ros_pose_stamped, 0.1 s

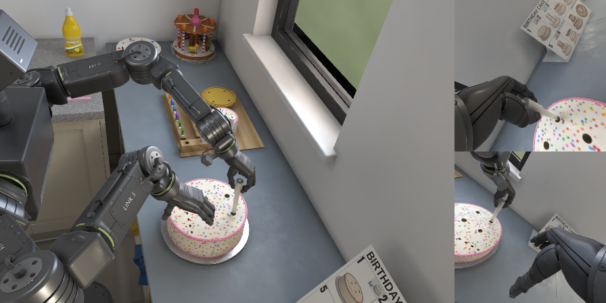R 462 -182 1181, 0 0 -100, 100 0 0, 81, tips 13 -10 103, 18 89 104, 3 90 105, -11 90 102, -24 88 86. L 626 -23 1096, 0 0 -100, -93 38 0, 14, tips 13 -24 104, 20 -52 105, 6 -51 105, -9 -36 47, -18 -35 43. Base. Camera 371 -753 1909, 20 72 -67, 98 -16 12
right_pose: {position: {x: 0.4620, y: -0.1820, z: 1.1812}, orientation: {x: -0.708, y: -0.707, z: -0.001, w: 0.001}}
right_gripper: {position: 0.0806}
right_thumb: {thumb_x: 0.0125, thumb_y: -0.0104, thumb_z: 0.1033}
right_index: {index_x: 0.0177, index_y: 0.0890, index_z: 0.1043}
right_middle: {middle_x: 0.0033, middle_y: 0.0896, middle_z: 0.1053}
right_ring: {ring_x: -0.0105, ring_y: 0.0899, ring_z: 0.1022}
right_little: {little_x: -0.0237, little_y: 0.0878, little_z: 0.0858}
left_pose: {position: {x: 0.6258, y: -0.0235, z: 1.0957}, orientation: {x: -0.558, y: 0.830, z: 0.001, w: 0.002}}
left_gripper: {position: 0.0144}
left_thumb: {thumb_x: 0.0129, thumb_y: -0.0244, thumb_z: 0.1045}
left_index: {index_x: 0.0201, index_y: -0.0516, index_z: 0.1053}
left_middle: {middle_x: 0.0056, middle_y: -0.0512, middle_z: 0.1050}
left_ring: {ring_x: -0.0086, ring_y: -0.0360, ring_z: 0.0468}
left_little: {little_x: -0.0181, little_y: -0.0350, little_z: 0.0427}
base: {forward: 0.0000, left: 0.0000, turn_left: 0.000}

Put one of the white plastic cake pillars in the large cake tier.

right_pose: {position: {x: 0.4619, y: -0.1818, z: 1.1813}, orientation: {x: -0.708, y: -0.707, z: -0.001, w: 0.001}}
left_pose: {position: {x: 0.6276, y: -0.0216, z: 1.0888}, orientation: {x: -0.558, y: 0.830, z: 0.003, w: -0.008}}
left_gripper: {position: 0.0001}
left_thumb: {thumb_x: 0.0146, thumb_y: -0.0356, thumb_z: 0.1013}
left_index: {index_x: 0.0184, index_y: -0.0426, index_z: 0.1023}
left_middle: {middle_x: 0.0053, middle_y: -0.0473, middle_z: 0.1032}
left_ring: {ring_x: -0.0090, ring_y: -0.0355, ring_z: 0.0471}
left_little: {little_x: -0.0176, little_y: -0.0342, little_z: 0.0434}
base: {forward: 0.0000, left: -0.0001, turn_left: 0.000}
